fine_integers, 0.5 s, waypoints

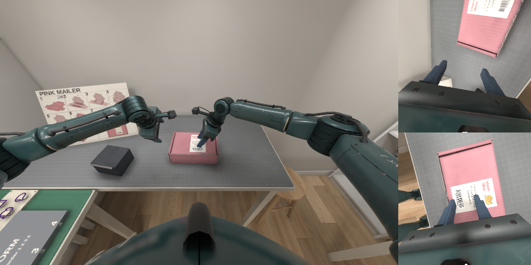R 544 -4 966, 6 42 -91, 100 -3 5, 43. L 544 170 1027, 53 -4 -85, -85 3 -53, 80. Base. Head 0 42. Camera 114 0 1406, 74 0 -67, 0 -100 0
54418,-358,96553,-20240,-19769,-4952,4259,54387,16989,102699,-18720,19565,-5742,7968,0,0,0,9,7347

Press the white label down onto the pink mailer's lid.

53819,-9436,100967,-20208,-19779,-5001,8037,54311,16910,102716,-18705,19522,-5754,7968,32,10,0,6,7329
